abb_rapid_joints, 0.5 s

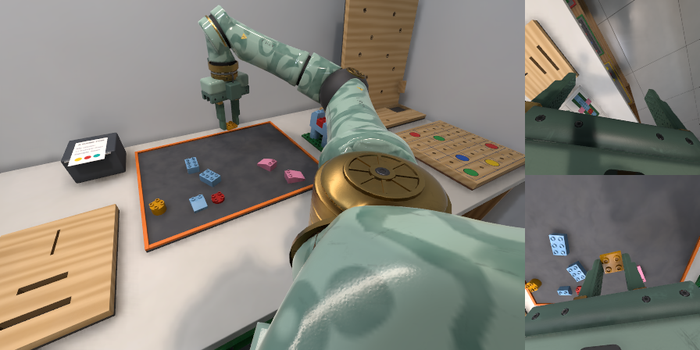R joints 109 90 -68 90 -144 139 -21, 456 -586 119, 1 -1 -100, -53 -85 1, 31. L joints 151 29 -100 98 163 -116 106, 511 110 236, 0 0 -100, 0 100 0, 110. Torso joints 112. Base. Head -73 39. Camera 207 -82 389, 23 -74 -64, -96 -29 0
T_ROB_R: MoveAbsJ [108.6,89.6,-68.4,89.7,-143.8,138.5,-21.0], vmax, fine, tool0;
T_ROB_R: g_MoveTo 30.9;
T_ROB_L: MoveAbsJ [150.8,28.7,-100.2,97.8,163.3,-115.9,106.3], vmax, fine, tool0;
T_ROB_L: g_MoveTo 110.0;
Set_torso [111.9];
Set_base [0.0,0.0,0.0];
Set_head [-72.9,39.4];

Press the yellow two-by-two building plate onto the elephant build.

T_ROB_R: MoveAbsJ [97.4,105.1,-57.5,87.7,-140.9,139.0,-31.4], vmax, fine, tool0;
T_ROB_R: g_MoveTo 21.2;
T_ROB_L: MoveAbsJ [151.0,28.6,-100.2,97.9,163.5,-116.0,106.4], vmax, fine, tool0;
Set_base [-0.2,0.0,0.0];
